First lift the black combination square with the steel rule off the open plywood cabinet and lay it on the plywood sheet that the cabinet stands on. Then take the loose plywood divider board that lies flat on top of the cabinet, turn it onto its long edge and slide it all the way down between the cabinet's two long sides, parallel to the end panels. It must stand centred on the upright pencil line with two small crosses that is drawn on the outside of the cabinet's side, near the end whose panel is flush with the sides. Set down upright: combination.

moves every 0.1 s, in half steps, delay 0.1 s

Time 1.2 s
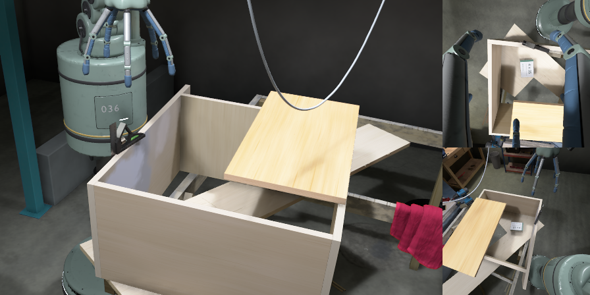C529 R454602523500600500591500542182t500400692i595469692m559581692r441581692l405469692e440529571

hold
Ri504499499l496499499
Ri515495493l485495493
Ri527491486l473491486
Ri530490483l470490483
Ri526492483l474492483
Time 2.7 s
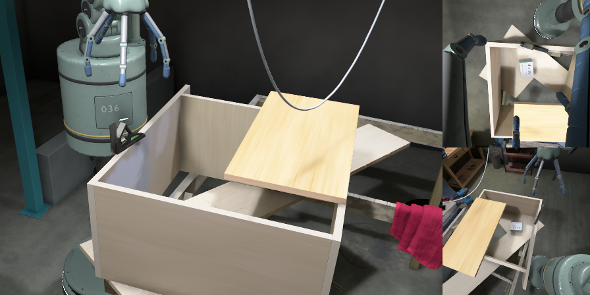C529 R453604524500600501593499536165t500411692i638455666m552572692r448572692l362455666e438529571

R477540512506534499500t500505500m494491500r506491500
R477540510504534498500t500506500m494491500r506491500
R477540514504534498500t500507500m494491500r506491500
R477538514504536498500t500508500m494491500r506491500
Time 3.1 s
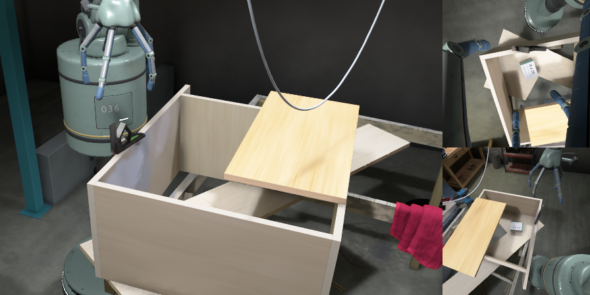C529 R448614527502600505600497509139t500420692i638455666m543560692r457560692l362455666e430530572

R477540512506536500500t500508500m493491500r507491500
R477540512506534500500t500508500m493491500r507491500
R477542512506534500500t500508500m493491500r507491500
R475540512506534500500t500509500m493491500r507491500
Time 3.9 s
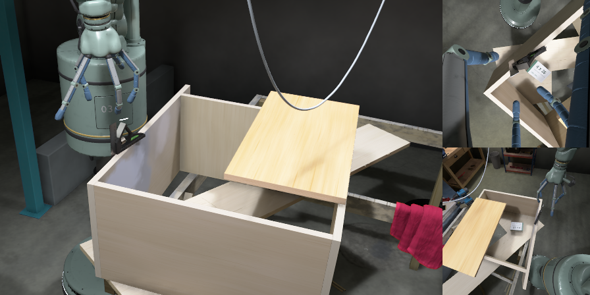C529 R438631532506599511591499458085t500443692i638455666m526536692r474536692l362455666e418535570

R494514505502512500500t500512500m493490500r507490500
R496506502t500512500m497495500r503495500
Rt500512500m497495500r503495500
Rt500513500
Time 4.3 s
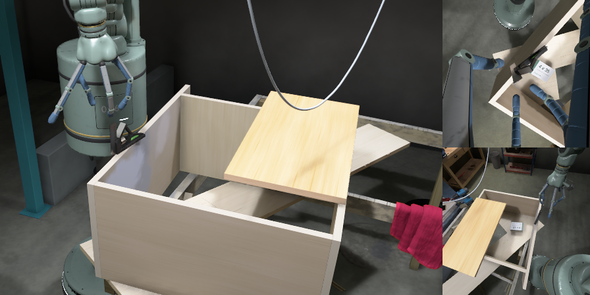C529 R436633533507599512587500451059t500458692i638455666m519526692r481526692l362455666e417536570

Rt500504499m497496499r503496499
Rt500517495i497501503m490487495r510487495l503501503
R502502500t500504500i500500499m500500499r500500499l500500499
R506510499t500511498i498501501m496494498r504494498l502501501
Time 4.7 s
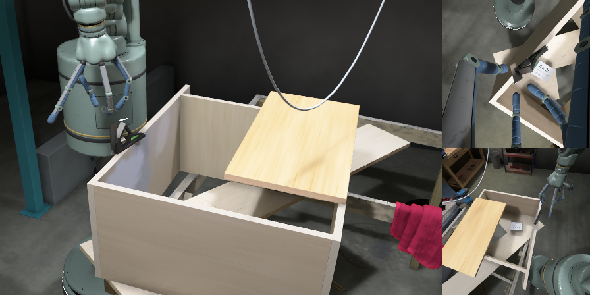C529 R436633533507599512587500451033t500474689i637456667m512517689r488517689l363456667e417536570

R510524497t500495503i503499497m505507503r495507503l497499497
R516544497i503499497l497499497
R520562498i507498494l493498494
R518572501
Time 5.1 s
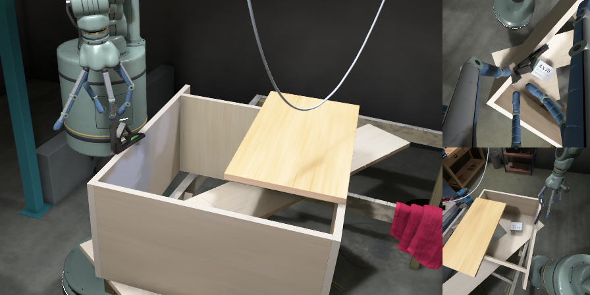C529 R439639533507599512587500451041t500472691i634457670m516521691r484521691l366457670e419538568

R512572505
R505558508
R504542504
R504530504
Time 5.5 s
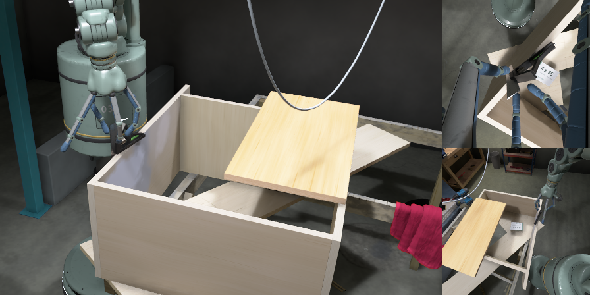C529 R442654534507599512587500451045t500471692i637456667m517523692r483523692l363456667e421547563

R502522502
R500512502
R500506502
hold
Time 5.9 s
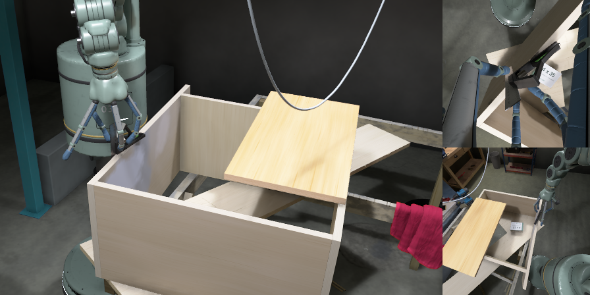C529 R442658534507599512587500451045t500471692i637456667m517523692r483523692l363456667e421549563

hold
Rt500504500m498497500r502497500
Rt500506500m497496500r503496500
Rt500506500m497495500r503495500
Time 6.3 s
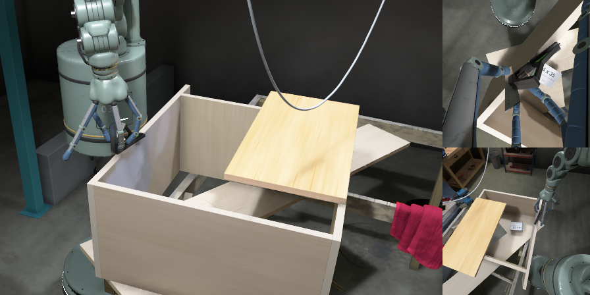C529 R442659534507599512587500451041t500473692i637456667m516522692r484522692l363456667e421549563

Rt500506500m497496500r503495500
Rt500506500m497496500r503496500
Rt500506500m497495500r503495500
Rt500506500m497495500r503495500
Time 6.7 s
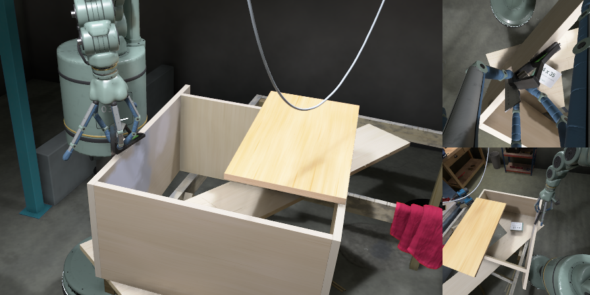C529 R442659534507599512587500451027t500481692i637456667m512516692r488516692l363456667e421549563

Rt500506500m497495500r503495500
Rt500506500m497495500r503495500
Rt500501499m497495499r501499499
R500500500t500517492i499500500m492489494r509488494l501500500
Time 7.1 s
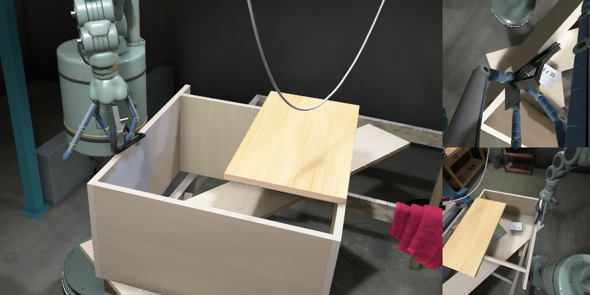C529 R442659534507599512587500451018t500485693i637456667m509512692r491513693l363456667e421549563

Rt500532483i495501504m484478487r516477487l505501504
Rt500543475i492503507m478470481r522469481l508503507
Ri493502506m479471481l507502506
Ri494502504l506502504
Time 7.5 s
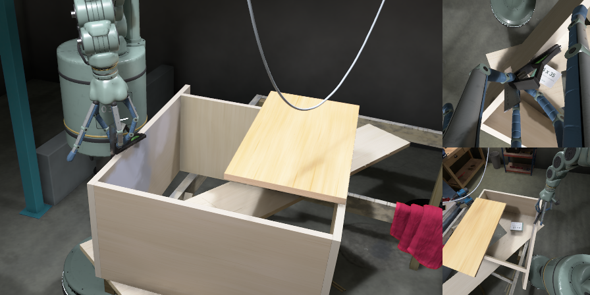C529 R442659534507599512587500451014t500487691i626459676m508510691r492511691l374459676e421549563

Ri496501503r521471482l504501503
Rt500541477i497501502l503501502
R500496500
R498486500
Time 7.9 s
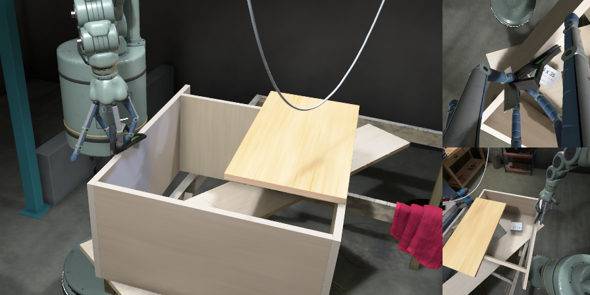C529 R442659534507599512587500451013t500487691i619461682m508510691r492511691l381461682e421549563

R494474500i498501501l502501501
R475466490502504500500i497501502r520471482l503501502
R450462476502508498500i496501502l504501502
R425474460502512498500i496501502l504501502
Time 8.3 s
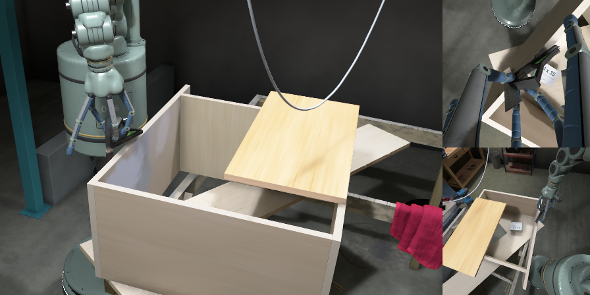C529 R436652532508599512586500449013t500487691i616462683m508510691r492511691l384462683e417546564

R410490450504516498500
R406500446504518498500i495502503r520471482l505502503
R406506448504516498500
R423530459502512498500i495502502m480471481r520471482l505501502
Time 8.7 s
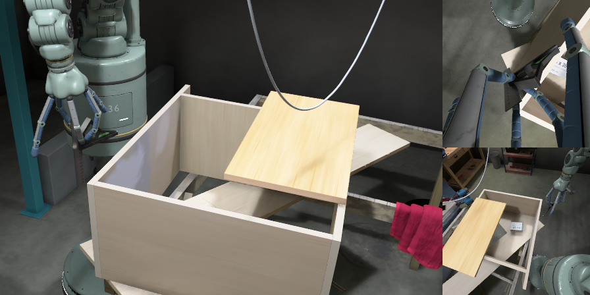C529 R419650522511598514580499440013t500487691i612464686m508510691r492511691l388464686e410550559

R446564469502510500500
R473588484i497501501m480471481r520471482l502501501e500572472
R492602495i495502502m480471481r520471482l504501502
R502608502
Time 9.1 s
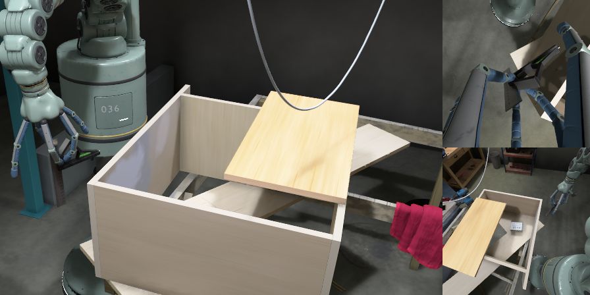C529 R409668517513598516576500435013t500487691i606466688m508510691r492511691l393465688e407568550

R502610500
R504608502m480470481r520471482l502501500
R506604500m480470481r520471482
R508602505m480470481r520471482
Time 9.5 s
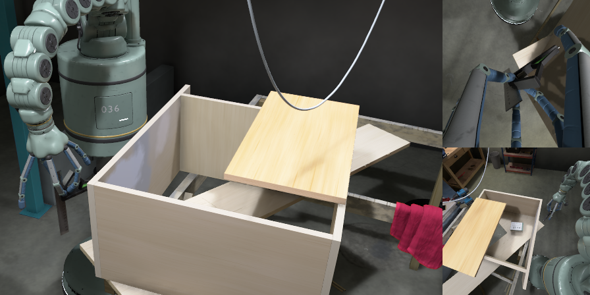C529 R410689516512598515576501436013t500487691i603467689m508510691r492511691l397467689e408579547

R510596505m480470481r520471482
R511592507m480470481r520471482
R512588505m480470481r519471482
R512586505m480470481r519471482
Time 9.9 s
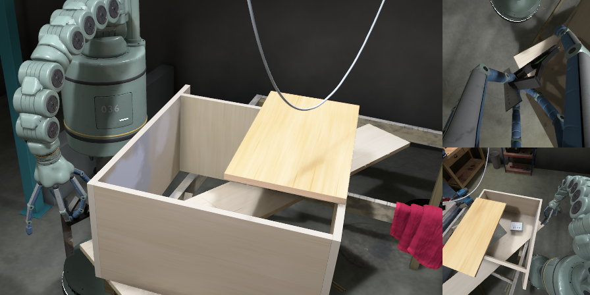C529 R411710517512598515576501435013t500487691i603467689m508510691r492511691l397467689e410595543

R511580507m480470481r519471482
R508560505m480470481r519471483
R504536502m481470481r519471483
R502516502m481470481r519471482
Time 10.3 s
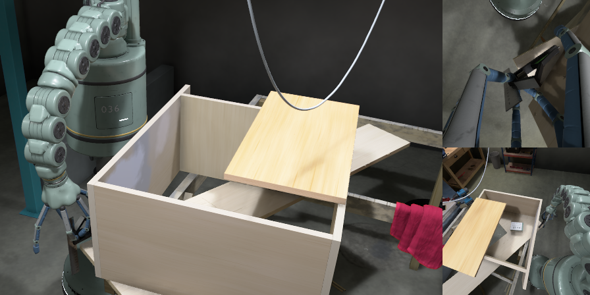C529 R413725518512598515576501436013t500487691i603467689m508510691r492510691l397467689e412609541

Rm481470481r519471482
R502498500m481470481r519471483
Rm481470481r519471483
Rm481470481r519471483
R504506504500498500500m481469481r519471483
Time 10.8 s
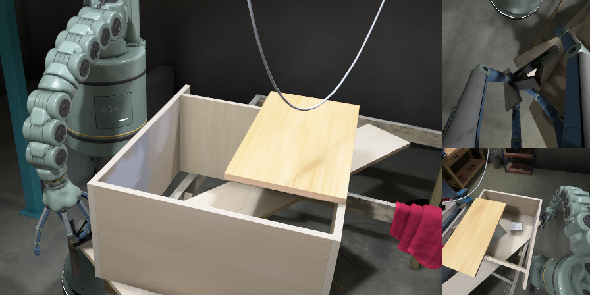C529 R413726518512598515576500435013t500487691i603467689m508510691r492511691l397467689e413610541

R509516511498496500500m481469481r519471483
R513526515498494500500m481469481r519471483
R513530513498492500500m481469481r519471483
R509526509m481469481r519471483
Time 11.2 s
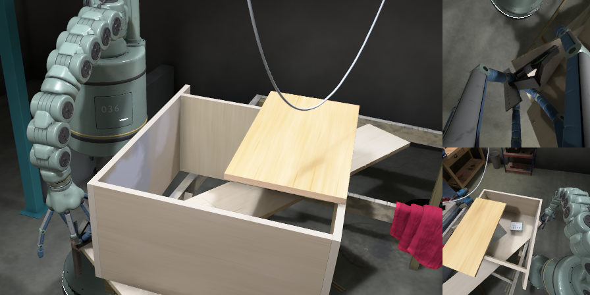C529 R415729520512598514578499438013t500487691i603467689m508510691r492510691l397467689e414612542

R504518502m481469481r519471483
R500508500m481469481r519471483
Rm481469481r519471483
Rm481469481r518471483
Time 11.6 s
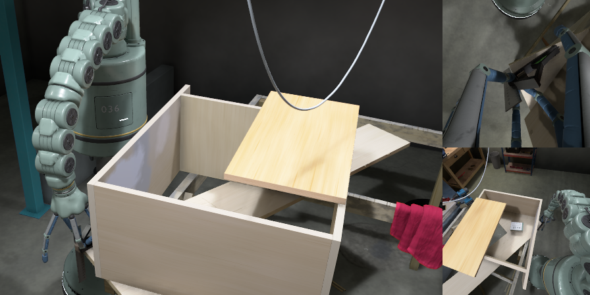C529 R416734521512598514580499439013t500487691i603467689m508510691r492510691l397467689e415615542

Rm481469481r518471483
R500500500t500531484m486476486r514477488
Rt500511496m495491497r505492497
Rt500499500m500501500r500501500
Rt500499500m501501500r499501500
Rt500499500m501501500r499501500
Rt500499500m501502500r499501500
Rt500495500i507498497m503505500r497504500l493498497
Rt500488499i519494490m507509500r493509500l479493489
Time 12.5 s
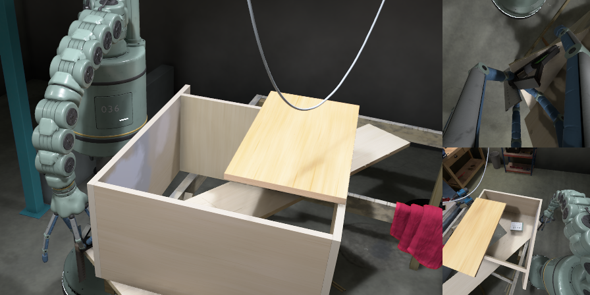C529 R416734521512598514579499439020t500483692i603467689m509513692r491513691l397467689e415615542

Rt500488500i520494489m507510500r493510500l476492486
Ri519494487l479493486
Ri516495487l485495488
Ri513496489l490497492
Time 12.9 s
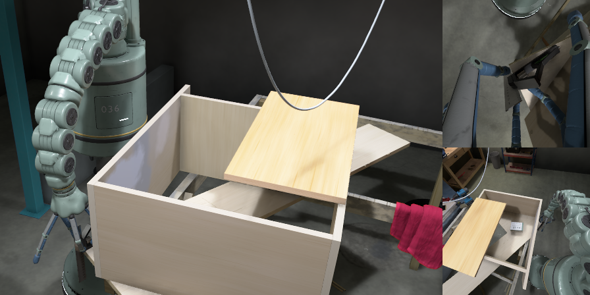C529 R416734521512598514579499439045t500471692i626459675m517523692r483523691l370458673e415615542

Ri509497493l494498495
hold
hold
R498488500
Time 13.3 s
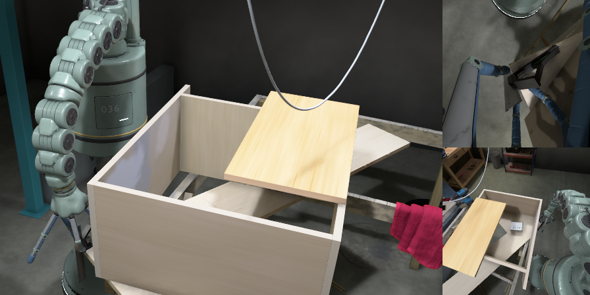C529 R416734521512598514579499439046t500471692i638455666m517524692r483523691l363455667e415615542

R498472500l499500499
R498448500i500500499
R498428500
R496418504e493430513
